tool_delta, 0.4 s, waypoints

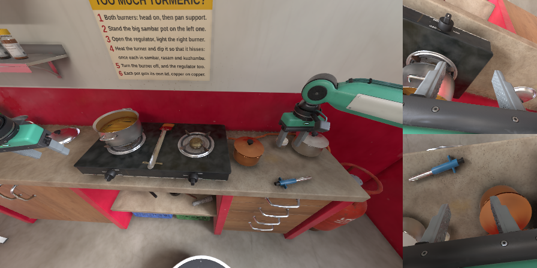R 330 354 367, 0 100 -1, -100 0 -1, 58. L -470 314 282, -6 94 35, -98 0 -18, 68. Base. Head -1 40. Camera 1367, 0 65 76, 100 0 0

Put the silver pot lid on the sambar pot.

R500501500 L500501500 B530616483
